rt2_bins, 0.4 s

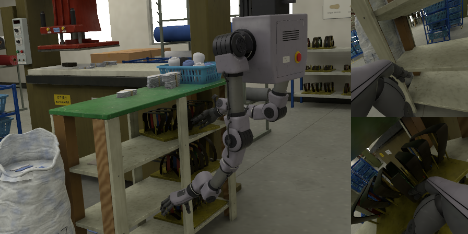R 639 -233 753, 57 74 -36, 69 -67 -26, 96, tips 15 -13 123, 26 105 124, 5 106 126, -16 106 122, -40 102 103. L 378 214 450, 35 -13 -93, -71 -68 -17, 96, tips 15 12 123, 26 -105 124, 5 -106 125, -16 -106 122, -40 -102 103. Base. Camera -931 1529 1270, 68 -70 -20, -72 -69 -6

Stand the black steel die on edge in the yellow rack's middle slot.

0 133 127 128 128 128 128 0 128 128 128 128 128 128 128 128 128 128 128 128 128 128 128 128 128 128 128 128 128 0 128 128 128 128 128 128 128 128 128 128 128 128 128 128 128 128 128 128
